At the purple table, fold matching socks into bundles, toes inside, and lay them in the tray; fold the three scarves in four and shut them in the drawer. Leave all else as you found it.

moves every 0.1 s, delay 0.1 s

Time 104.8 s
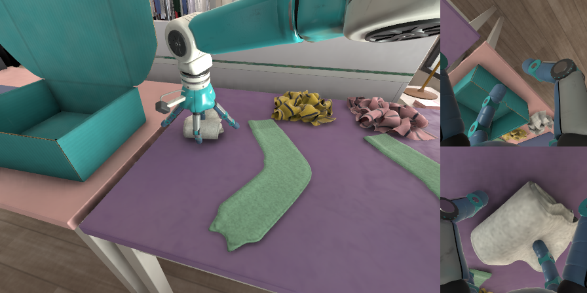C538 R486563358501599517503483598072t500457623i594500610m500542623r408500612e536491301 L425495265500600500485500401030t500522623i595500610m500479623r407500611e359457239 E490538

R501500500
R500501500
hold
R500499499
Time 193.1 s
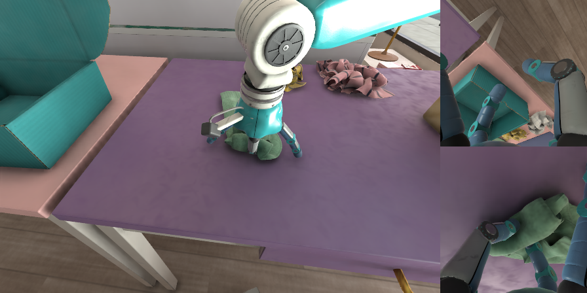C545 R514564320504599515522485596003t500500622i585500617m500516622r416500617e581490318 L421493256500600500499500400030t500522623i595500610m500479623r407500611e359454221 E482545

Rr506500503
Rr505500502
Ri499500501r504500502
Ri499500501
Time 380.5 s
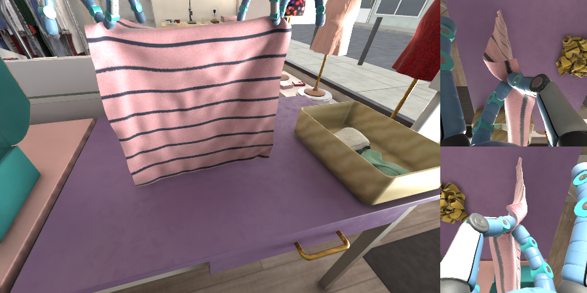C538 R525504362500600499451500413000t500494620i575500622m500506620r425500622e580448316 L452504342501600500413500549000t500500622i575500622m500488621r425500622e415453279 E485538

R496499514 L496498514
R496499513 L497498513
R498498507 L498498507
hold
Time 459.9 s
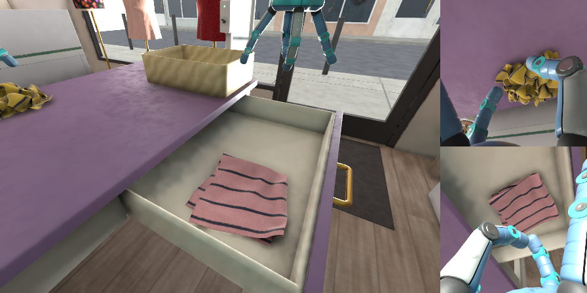C535 R535517347500600500484500401005t500512608i584500618m500530623r424500622e590447303 L388517353493598520475517405040t500527623i595500609m500473623r404500608e376468271 E494535

E634458
E634458
E620462
E593470
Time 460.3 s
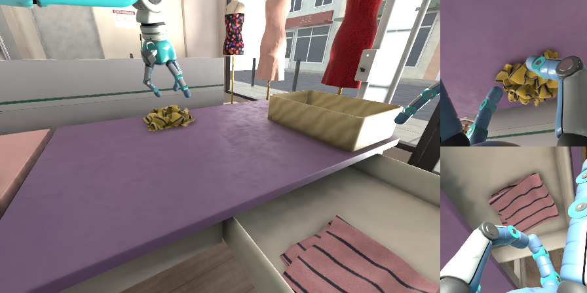C525 R592520307500600500433500426005t500512608i584500618m500530623r424500622e615450240 L472521391505598520427517434040t500527623i595500609m500473623r404500608e417472329 E527525

E557482
hold
hold
hold
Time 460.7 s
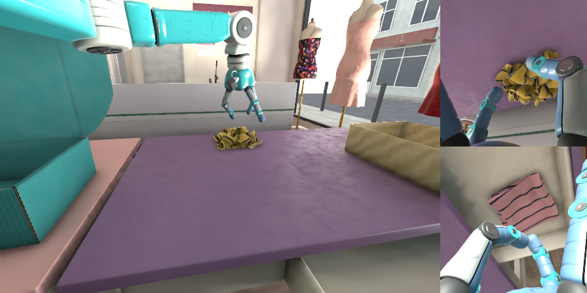C520 R610522280500600500417500445005t500512608i584500618m500530623r424500622e614452209 L514523392510598518413517454040t500527623i595500609m500473623r404500608e446473346 E542520

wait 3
E501501
E502515
E504543
E506576
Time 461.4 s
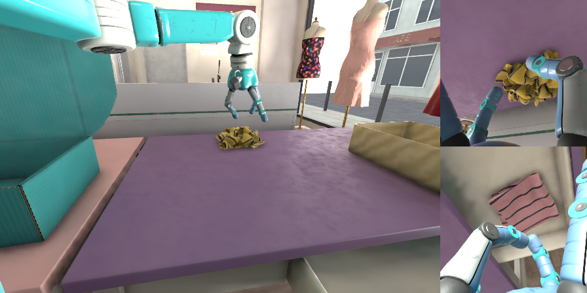C521 R610522279500600500416500446005t500512608i584500618m500530623r424500622e614452208 L516522391510598518412517455040t500527623i595500609m500473623r404500608e447473346 E542521

E508605
E510621
E510621
E509604
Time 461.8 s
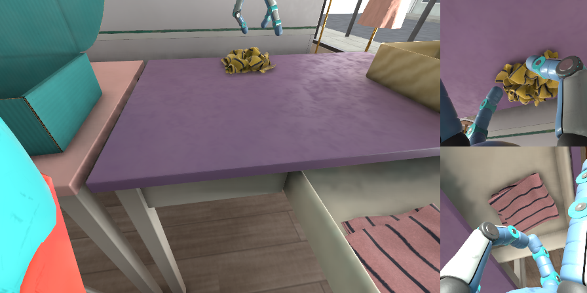C544 R612514280500600500414500448005t500512608i584500618m500530623r424500622e613444209 L521514395511598518411517458040t500527623i595500609m500473623r404500608e451465352 E544544

E506573
hold
hold
hold
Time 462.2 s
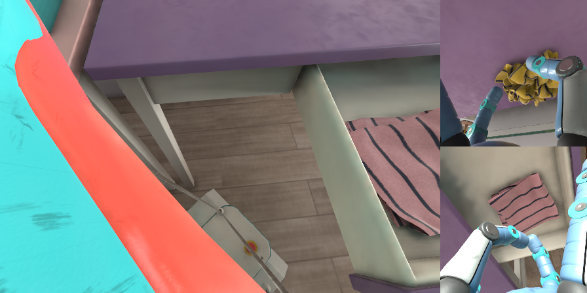C565 R613508283500600500413500451005t500512608i584500618m500530623r424500622e612438212 L526508401511598518410517460040t500527623i595500609m500473623r404500608e454459360 E546565

hold
hold
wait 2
L494491478499502501500e488493502
L490485457497503502500e477490502
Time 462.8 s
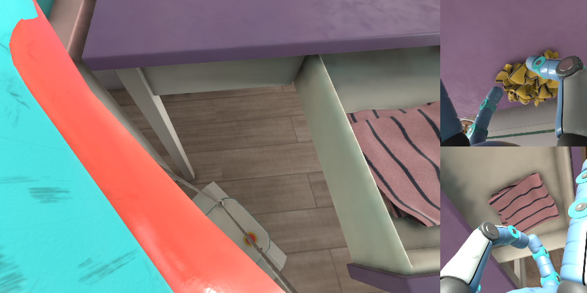C566 R613508283500600500413500451005t500512608i584500618m500530623r424500622e612438212 L526508401511598518410517461040t500527623i595500609m500473623r404500608e454459360 E546566

L487482451497503502500e479490502
L487482450497503503500
L487483450496503503500
L488482450496503502500
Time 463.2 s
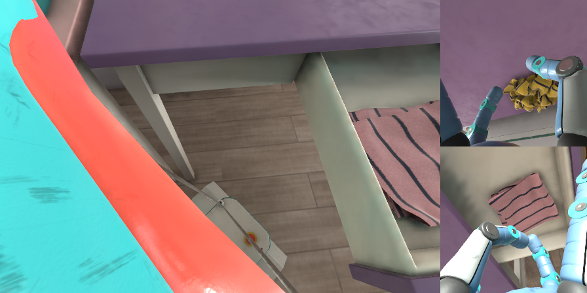C566 R613507283500600500413500451005t500512608i584500618m500530623r424500622e612437212 L521500381509599513407513464040t500527623i595500609m500473623r404500608e445453361 E546566

L487482450497503502500
L487482450497503503500
L488483451496503503500
L488483451496503503500
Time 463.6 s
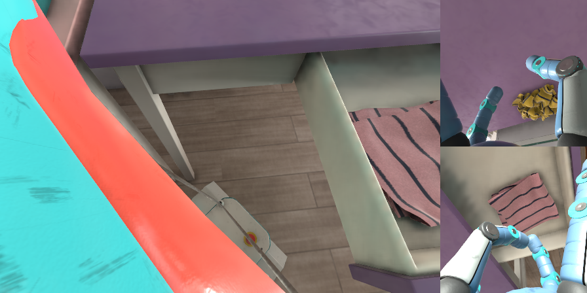C566 R613507283500600500413500451005t500512608i584500618m500530623r424500622e612437212 L516493359506599509406508468040t500527623i595500609m500473623r404500608e441450361 E546566

L488483450496503503500
L488483450497504502500
L488483451497504502500e509489499
L488484455496503503500e513488498
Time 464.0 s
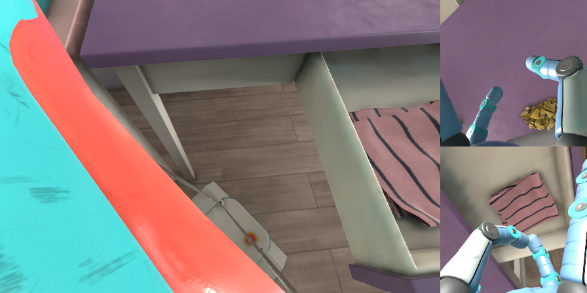C566 R613507283500600500413500451005t500512608i584500618m500530623r424500622e612437212 L511486337503600503404503473040t500527623i595500609m500473623r404500608e443446361 E546566

L493490472
hold
L499498499
hold
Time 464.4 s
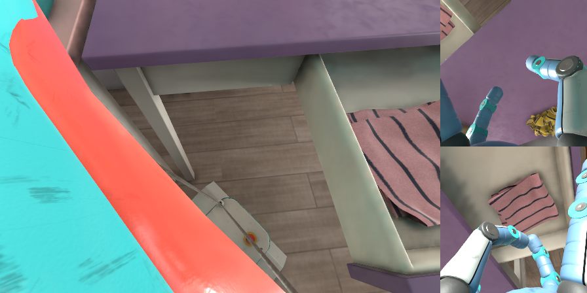C566 R613508283500600500413500451005t500512608i584500618m500530623r424500622e612438213 L508483325500600500403500475040t500527623i595500609m500473623r404500608e446444360 E546566

E499499
L500499499 E487494
E464483
E434470
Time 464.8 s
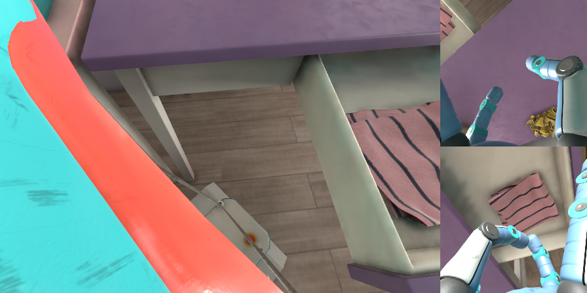C566 R612508285500600500413500450005t500512608i584500618m500530623r424500622e613438214 L507483325500600500403500474040t500527623i595500609m500473623r404500608e445444359 E545566

E404456
E377445
E357436
E345430
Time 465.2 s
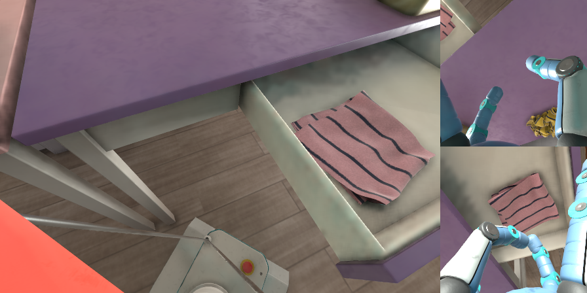C556 R588510319500600500437500422005t500512608i584500618m500530623r424500622e614440253 L475485319500600500419500441040t500527623i595500609m500473623r404500608e405446329 E524556

E341428
E345430
E358436
E378445
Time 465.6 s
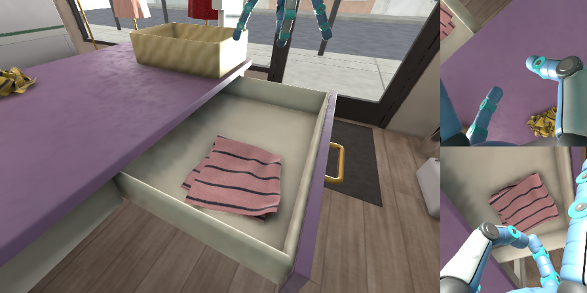C539 R514515353500600500501500400005t500512608i584500618m500530623r424500622e576445318 L427491281500600500475500403040t500527623i595500609m500473623r404500608e367452244 E485538

E405457
E436471
hold
hold
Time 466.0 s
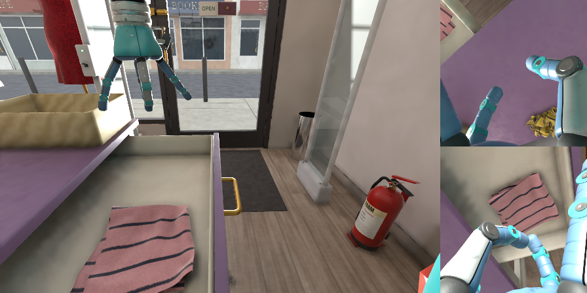C527 R458520345500600500545500411005t500512608i584500618m500530623r424500622e529450341 L412495241500600500521500402040t500527623i595500609m500473623r404500608e375456181 E458526

hold
hold
hold
hold
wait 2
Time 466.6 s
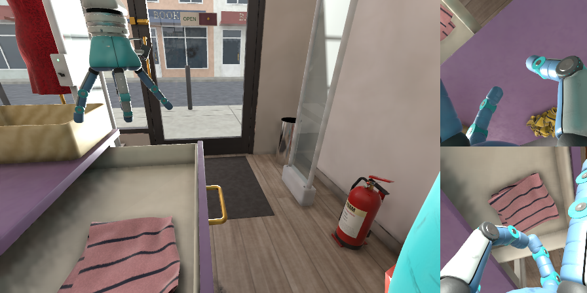C525 R452520342500600500550500413005t500512608i584500618m500530623r424500622e523450342 L412495237500600500526500403040t500527623i595500609m500473623r404500608e377457175 E455525

R502498500500501500500 B500500501
L500499498 B500500502
L500499497 B500500504
R502499500 L500498497500499500500 B500500507
R503499500 L501498496 B500500508
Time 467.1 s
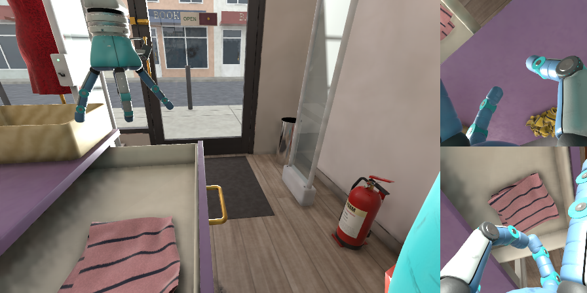C525 R453520342500600500549500413005t500512608i584500618m500530623r424500622e523450342 L412495236500600500526500403040t500527623i595500609m500473623r404500608e377457174 E455525

R504498500500501500500 L501498496 B500500509
R506498501 L500499497 B500501510
R507498502500501500500 L499499497500499500500 B500501511
R508499503500502500500 L500499497 B500502512
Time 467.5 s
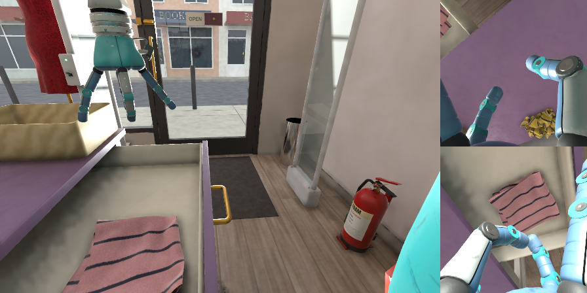C525 R454520343500600500548500412005t500512608i584500618m500530623r424500622e525450343 L411495235500600500526500404040t500527623i595500609m500473623r404500608e377456173 E455525

R509499502500502500500 L500499497 B500502513
R510499503500502500500 L500499497 B500503513
R511498503500503500500 L500498497 B500503514
R512498503500503500500 L500498497 B500504515
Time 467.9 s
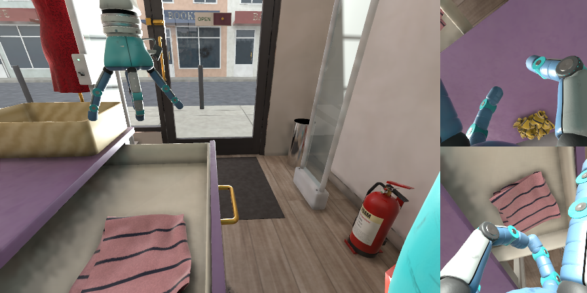C525 R458520344500600500546500411005t500512608i584500618m500530623r424500622e529450344 L411495234500600500527500404040t500527623i595500609m500473623r404500608e377456171 E455525

R513499503500503500500 L499499497500499500500 B500505517
R513499503500503500500 L499499497 B500505517
R514499504500503500500 L499499497 B500506518
R516498504500503500500 L500499496 B500507519
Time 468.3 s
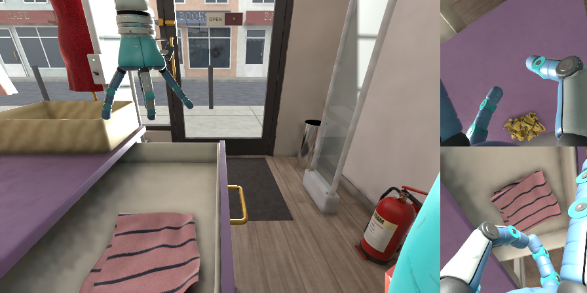C525 R463520346500600500542500409005t500512608i584500618m500530623r424500622e534449345 L410495233500600500528500404040t500527623i595500609m500473623r404500608e377456170 E455525

R516498504500504500500e512494501 L500499496 B500508520
R516499503501504500500e513495501 L499498497500499500500 B500509521
R517499503500504500500e515498502 L498498497 B500509521
R519498504500504500500 L499498497 B499510521
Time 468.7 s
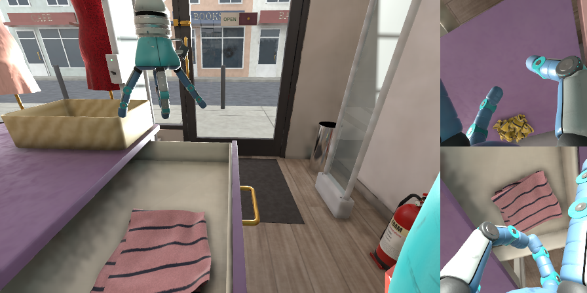C525 R470520348500600500536500407005t500512608i584500618m500530623r424500622e540447346 L410495232500600500529500404040t500527623i595500609m500473623r404500608e377456169 E455525

R520498504500504500500 L500499497 B499511522
R521499502500504499500 L500499496 B500512525
R519499502500504499500 L498499497 B500513523
R520500503500505500500 L498499499 B499514521
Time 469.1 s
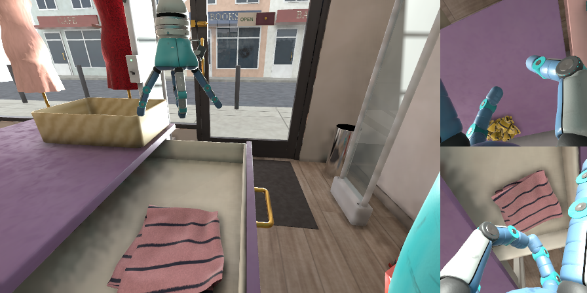C525 R478520350500600500531500405005t500512608i584500618m500530623r424500622e548447347 L409496231500600500529500404040t500527623i595500609m500473623r404500608e377456167 E455525

R524499503500505500500 L500498499 B499515523
R523497501500504500500 L501498496 B499516525
R520498501500505500500 L498499496 B499517524
R521499502500505500500 L498499498 B499518524
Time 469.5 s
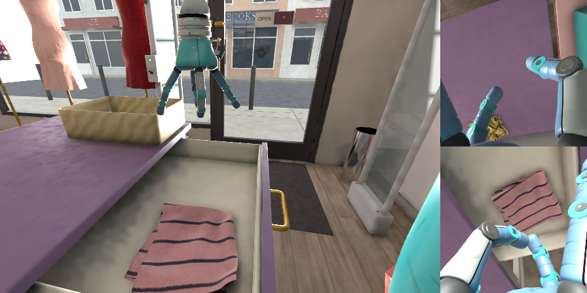C525 R487520351500600500524500403005t500512608i584500618m500530623r424500622e557446347 L408495230500600500529500404040t500527623i595500609m500473623r404500608e377456166 E455525

R523499501500505500500 L499499498 B499519524
R524499500500505500500 L500499498 B498520523
R523498499500505500500 L499499497 B498521523
R523498499500505500500 L500498497 B498522526
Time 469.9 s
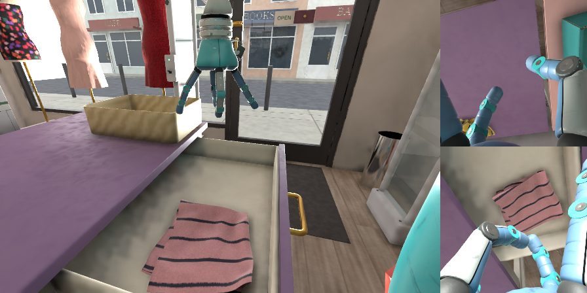C525 R497520352500600500516500401005t500512608i584500618m500530623r424500622e567446345 L408496229500600500529500404040t500527623i595500609m500473623r404500608e378456165 E455525

R520499499500504500500 L498499497500499501500 B498523524
R522500499500504500500 B498524524
R523499498500505500500 L500499499500500500500 B498524523
R523498497500505500500 L500498499 B498526521
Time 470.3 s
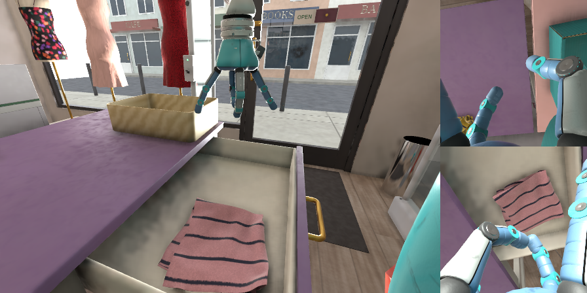C525 R507520351500600500509500400005t500512608i584500618m500530623r424500622e576446343 L407496228500600500530500405040t500527623i595500609m500473623r404500608e378456164 E455525

R523498497500505500500 L499498499 B498526522
R522499497500505500500 L499498498 B498527521
R521499496500505500500 L499499499500501500500 B497528520
R521499496500504500500 L499499499 B497529519
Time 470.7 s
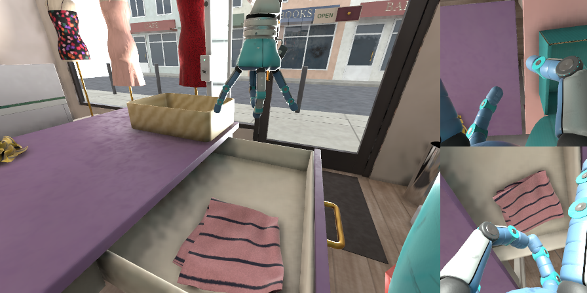C525 R517520350500600500501500400005t500512608i584500618m500530623r424500622e585446339 L406496228500600500530500404040t500527623i595500609m500473623r404500608e378456163 E455525

R520499496500504500500 L500498497 B497530523
R516499496500504499500 L499499497 B497531519
R517499496499504499500 L499499500 B497532519
R519498495499504500500 B497532518
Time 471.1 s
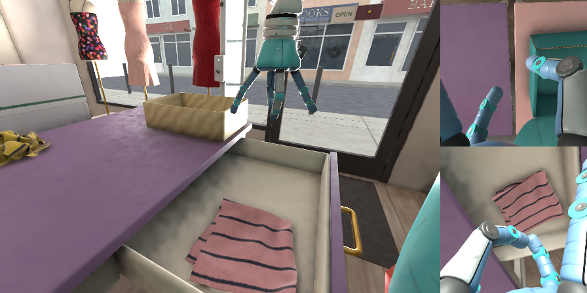C525 R525520349500600500495500400005t500512608i584500618m500530623r424500622e593446335 L406496228500600500529500404040t500527623i595500609m500473623r404500608e378456162 E455525

R518498495500504500500 L500498500 B496533515
R518499495501504500500 L500499500 B496534515
R516499494500503500500 L500499499 B496534519
R511499495500502500500 L499499498 B496535515
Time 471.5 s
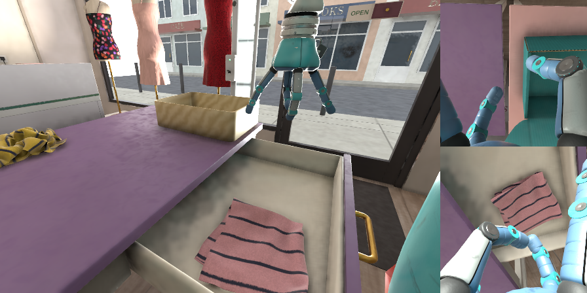C525 R533520347500600500489500401005t500512608i584500618m500530623r424500622e600446330 L405495228500600500529500404040t500527623i595500609m500473623r404500608e378456162 E455525

R512499496500502500500 L499499500500501500500 B496536513
R514498496500503500500 L501498500 B496536512
R514498495500503500500 L501498500 B496537510
R512499495500503500500 L500499501 B496537510
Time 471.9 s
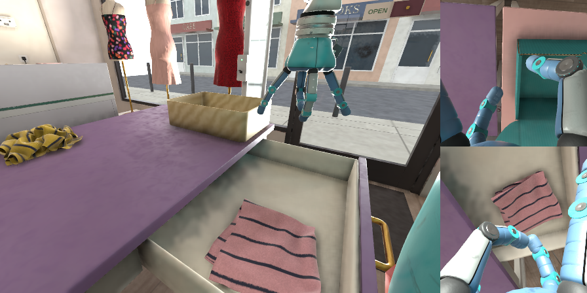C525 R538520345500600500485500401005t500512608i584500618m500530623r424500622e605446325 L405496228500600500528500404040t500527623i595500609m500473623r404500608e378456162 E455525

R509499496500502500500 L500499501500501500500 B496538508
R509499496500502500500 L500499501 B496538506
R509499496 B496539505
R507499497500501500500 L501499500 B495539504
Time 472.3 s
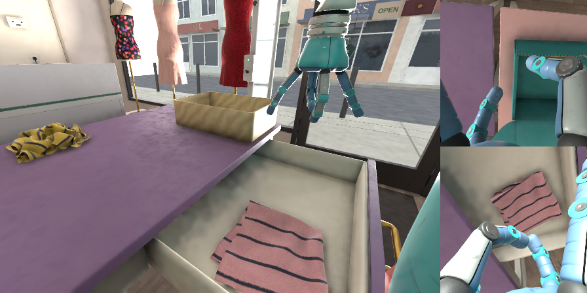C525 R543520343500600500481500402005t500512608i584500618m500530623r424500622e609446321 L405496228500600500527500404040t500527623i595500609m500473623r404500608e378456163 E455525

R505499498500501500500 L501499501500501500500 B495539503
R504498498500501500500
hold
R502499498e504504498 L500498501
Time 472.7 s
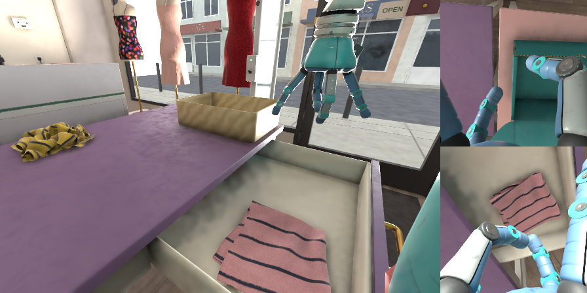C525 R545520343500600500480500402005t500512608i584500618m500530623r424500622e610446319 L405496229500600500526500403040t500527623i595500609m500473623r404500608e378456163 E455525

R502499498500501500500
hold
R501499500
L501499500501501500500
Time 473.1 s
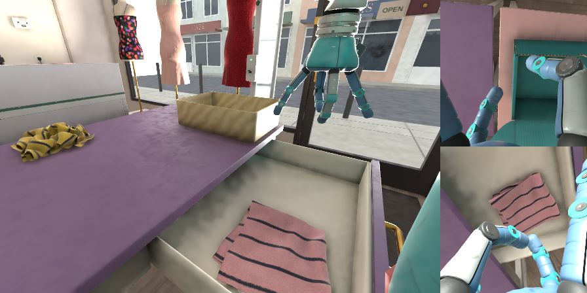C525 R546520342500600500479500402005t500512608i584500618m500530623r424500622e611447319 L405495229500600500526500403040t500527623i595500609m500473623r404500608e378456164 E455525

L501499500
L500499500500500500500
hold
hold
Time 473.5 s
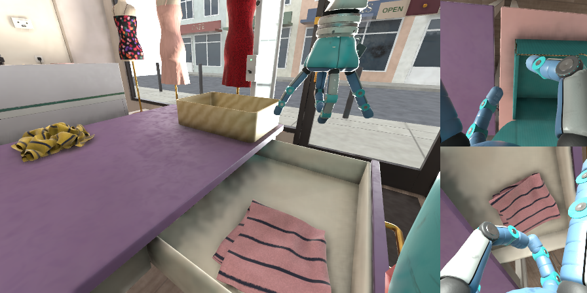C525 R546520342500600500479500402005t500512608i584500618m500530623r424500622e611447319 L405495230500600500525500403040t500527623i595500609m500473623r404500608e378456164 E455525

R493498501500507500500t500487509i510500492m500492500r483500490 L504495496 B500500500
R486497503500514500500t500461516m500499500 L507490491
R482498506500516500500t500462514 L507490492
R480497504500516500500t500478506m500503500r492500494 L509488485500499500500
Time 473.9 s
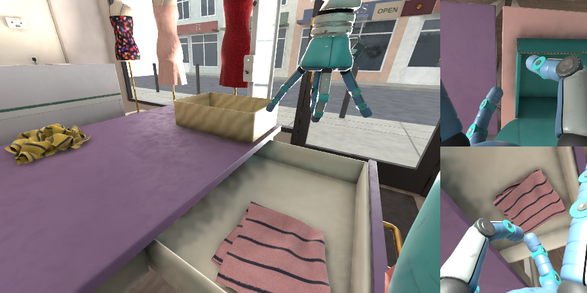C525 R542520343500600500469500405015t500498616i588500616m500526623r413500616e609446321 L406494228500600500526500403040t500527623i595500609m500473623r404500608e378455162 E455525

R482496503500516500500t500489501i505500496r494500495 L510488484
R483497504500517500500t500496500 L508489490500500500500
R484498505500517500500t500496500 L507490493
R485497504500516500500i503500497 L508489491
